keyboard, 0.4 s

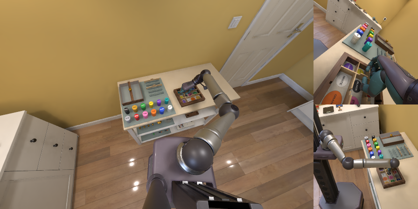R 246 767 567, -11 99 -5, -97 -12 -21, 8, tips 18 30 107, 18 63 108, 6 43 73, -10 40 64, -22 39 56. Base. Camera 812, 0 86 51, 100 0 0

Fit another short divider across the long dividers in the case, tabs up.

> a38 r22 w17 e13 x1 ring 0 -1 1 little 0 0 2
